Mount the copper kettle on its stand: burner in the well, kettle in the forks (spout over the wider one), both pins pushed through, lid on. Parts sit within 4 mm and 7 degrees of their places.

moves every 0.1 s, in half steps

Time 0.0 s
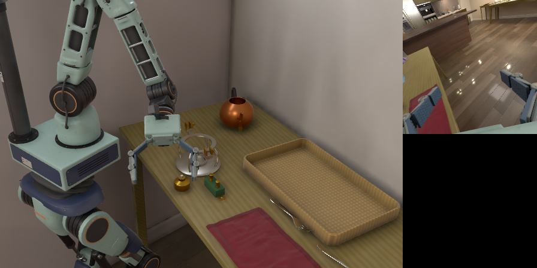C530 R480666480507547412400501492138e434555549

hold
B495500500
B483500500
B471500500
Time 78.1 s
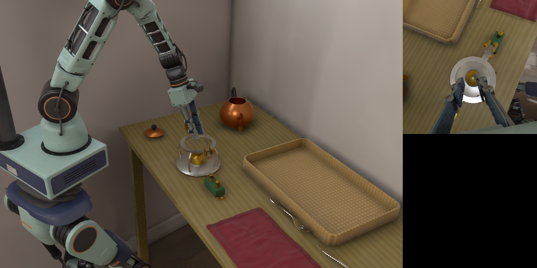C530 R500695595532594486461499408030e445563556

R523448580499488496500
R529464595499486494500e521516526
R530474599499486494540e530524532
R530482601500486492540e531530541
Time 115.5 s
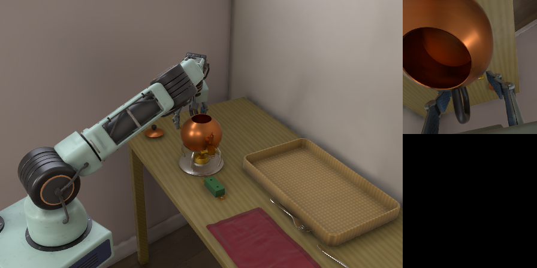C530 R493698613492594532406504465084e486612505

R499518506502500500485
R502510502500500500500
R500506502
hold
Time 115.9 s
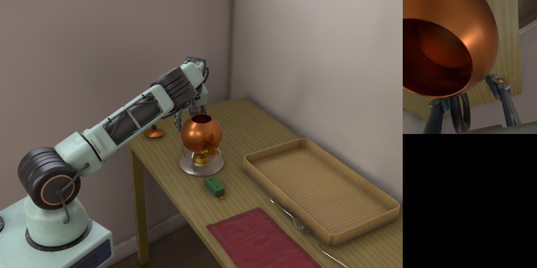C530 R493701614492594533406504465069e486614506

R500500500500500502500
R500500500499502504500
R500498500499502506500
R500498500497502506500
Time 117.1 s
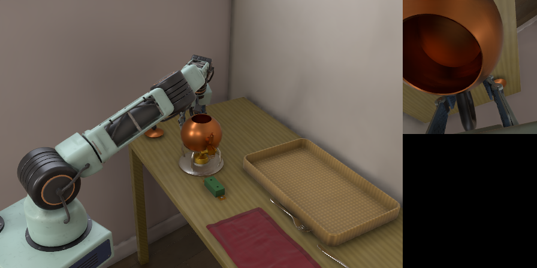C530 R494700614488594531406499466056e486617508

R500502502500500500515
hold
hold
hold
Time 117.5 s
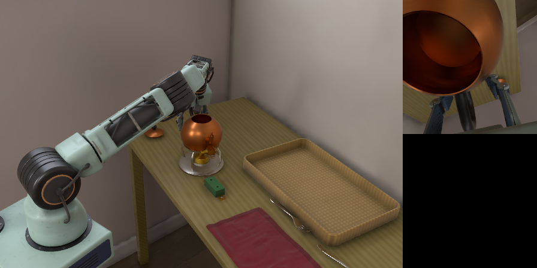C530 R494701615488594531406499466071e486618508

R503492496
R503484494
R504466489
R503448482
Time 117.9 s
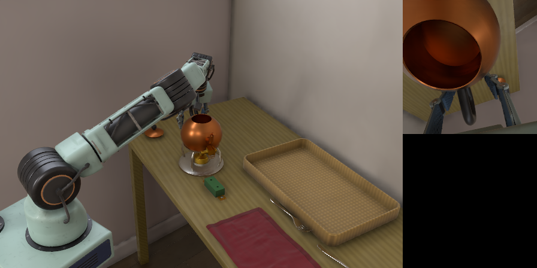C530 R495698614488594531406499466071e486615507

R505442483e508474479
R507452493502500502500e504486489
R502470521504502503500e492502511
R494484554507506503500
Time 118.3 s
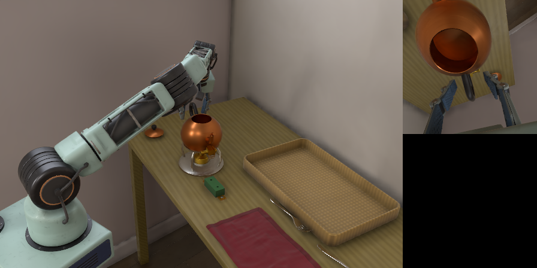C530 R496687612487594532406499467071e486611505

R479500577509508504500
R463516585512508502500
R446526581516510503475
R432534568516510503500
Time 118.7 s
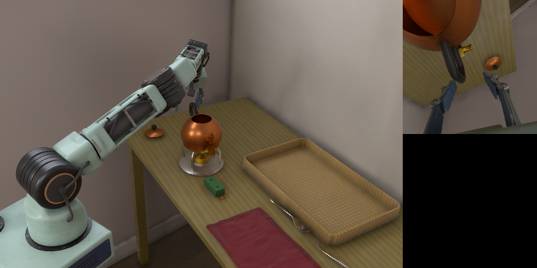C530 R488688630487590541404498473071e479618515

R421540552516510503500
R414542536516510501500
R410544522518510501500e501482494
R412550512516508503500
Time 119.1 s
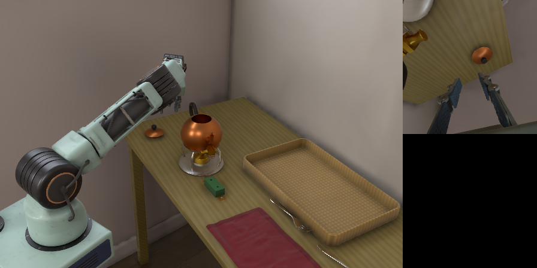C530 R472696638489585551402500479046e476617517

R427550507516508503500
R448544504514508503500
R469536502512506502500
R485526503508504502500
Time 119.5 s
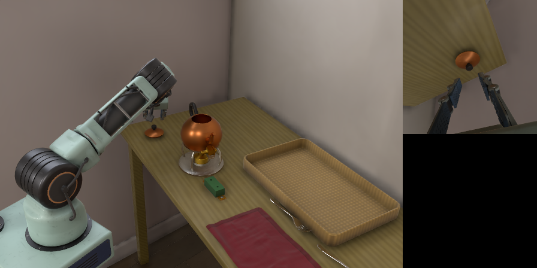C530 R457708640491578562401500486046e472614519

R495516503
hold
R500502500500500500500
hold
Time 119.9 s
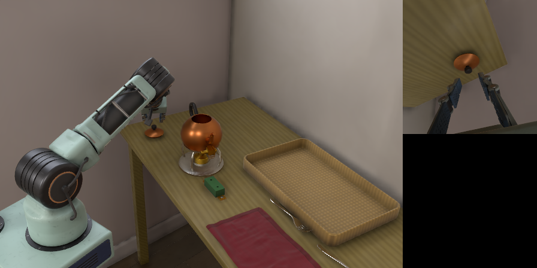C530 R457710640491577563401499487046e471614519

hold
R499508504
R499516506
R498526510
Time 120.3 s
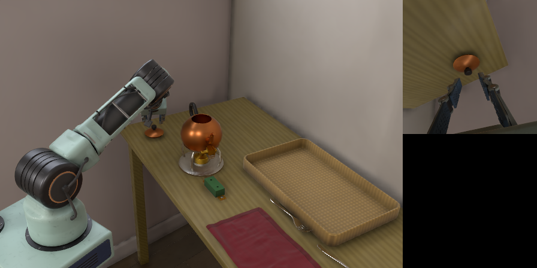C530 R456712641491577563401499487046e471615520

R500528510
R500524508
R499518506
R499512504
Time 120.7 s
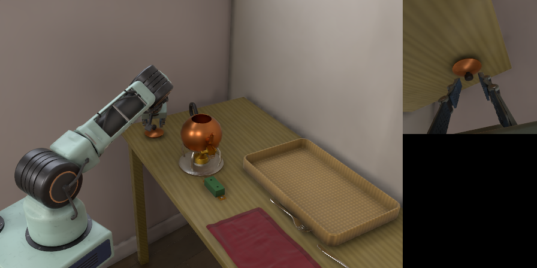C530 R456717643491577563401499487046e470620522

R501508504500502500460
R502506502500502500460
R500504500500500500460
R500502500500500500464
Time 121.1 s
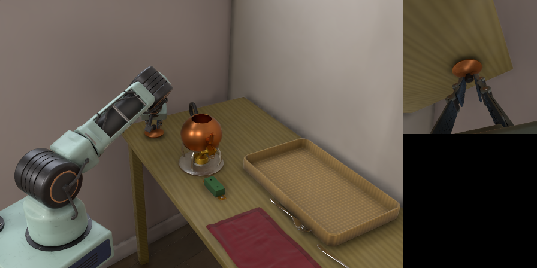C530 R456718643492577563401499487021e470621523

R500500500
hold
hold
hold
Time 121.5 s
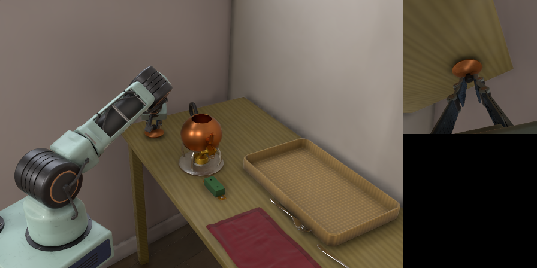C530 R456718643492577563401499488020e470621523

hold
R500486500
R500470498
R504446489
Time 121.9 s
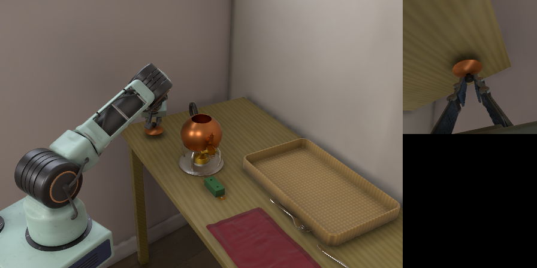C530 R456714643492577563401499488020e470619522

R508428479500502500500
R513414466500506500500
R516410456500508500500e507416452
R524410448500508500500
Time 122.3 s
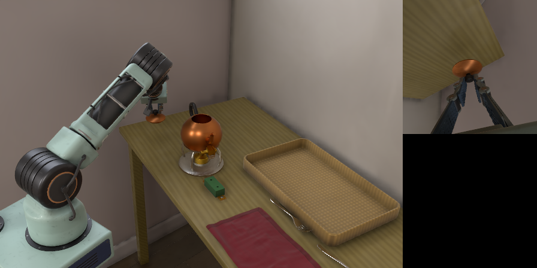C530 R460695635495577564400500493020e471602514

R529416444498508500500
R534418441498508500500
R538420438500510502500
R545428437500510502500
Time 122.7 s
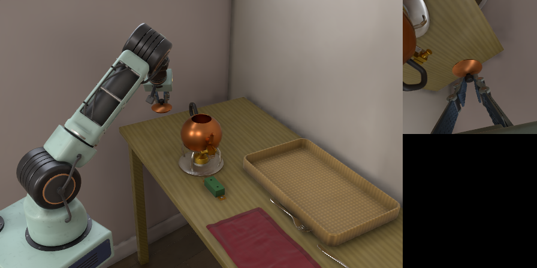C530 R467679623499577564400500499020e472586500

R549434436500508500500
R555440435498508500500
R564444433498510500500
R570454434500510502500e522480427
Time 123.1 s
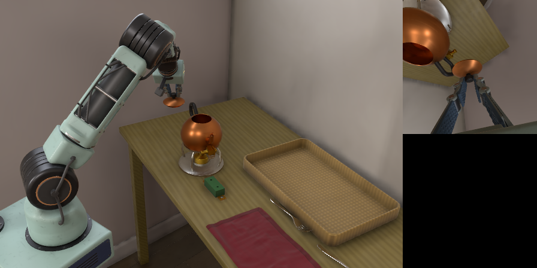C530 R479666609504577563400500506020e474576484

R575466437500510502500e526490430
R583484438500510500500
R580500446500508500500
R567516460500508500500
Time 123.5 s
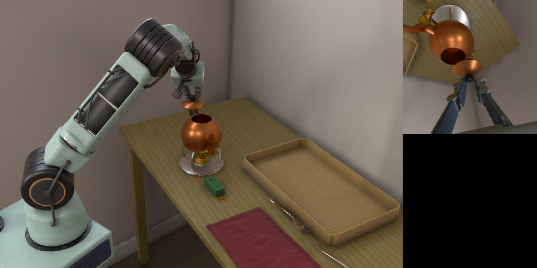C530 R496661596508577563401500513020e479575471

R550528473500508500500
R527530487500506500500
R511522494500504500500
R504510499
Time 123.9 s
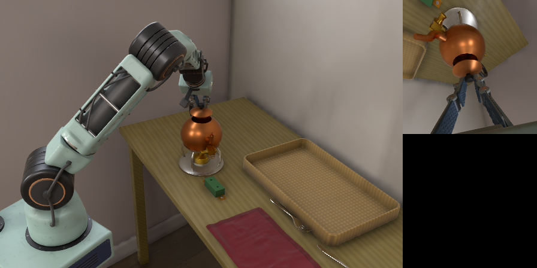C530 R504667592511577563402499518020e481576470

hold
R500500500
hold
R500502500
R500510500
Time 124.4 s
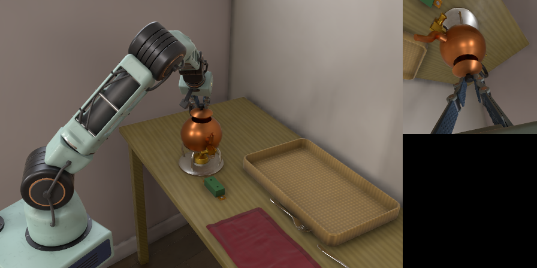C530 R504668592511577563402499518020e481576470

R500520500
R500524500
R500522500
R500514500
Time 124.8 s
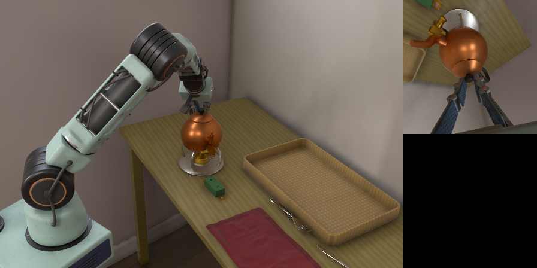C530 R504673592511577563402499518020e481577472

R500510500498500500518
R500506500
R500504500
hold
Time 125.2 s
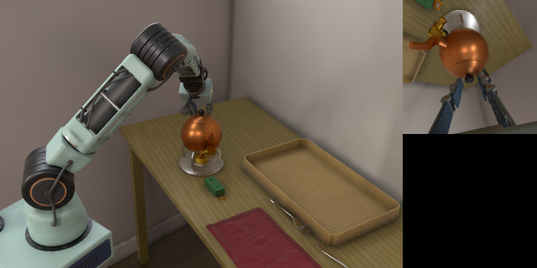C530 R504674592511577562402500518038e481577473

hold
hold
R499488496
R498474491500500500532
R497454483
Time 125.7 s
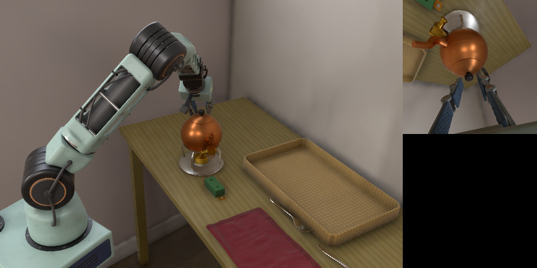C530 R504671591511577562402500518038e481576471

R496436477e490480457
R495424473e487478451
R495424473e484478454
R496444481500500500500e488484467
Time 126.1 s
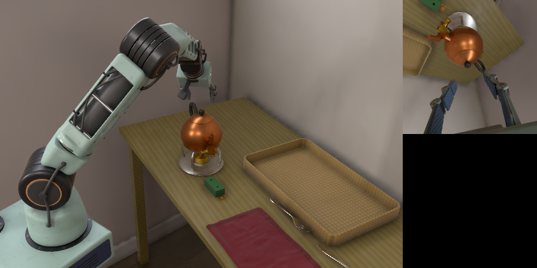C530 R503658586511577562402500518070e478571461

R498466489
R499486496
hold
hold
